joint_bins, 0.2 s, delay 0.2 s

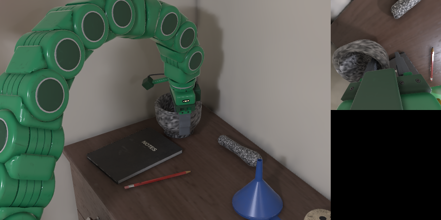R joints -14 11 -9 19 20 23 36, 638 277 56, 3 9 -100, -34 -94 -9, 50. Camera 1 -804 841, 41 76 -51, 87 -50 -4

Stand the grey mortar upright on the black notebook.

128 128 128 128 128 128 128 34
